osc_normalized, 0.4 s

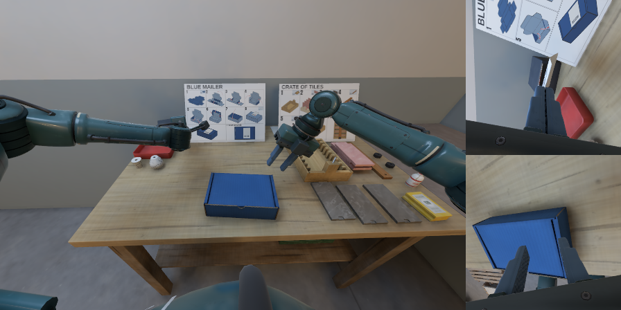R 503 -93 134, -4 41 -91, 4 -91 -41, 40. L 654 269 158, 87 35 -35, -33 -12 -94, 0. Base. Head 6 37. Camera 116 9 454, 79 8 -60, 10 -99 0

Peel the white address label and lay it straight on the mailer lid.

[0.000, 0.000, 0.000, 0.000, 0.000, 0.000, 0.28, -0.400, -0.451, -0.013, 0.000, 0.008, -0.147, 1.00, 0.000, 0.000, 0.000, 0.000, 0.000]
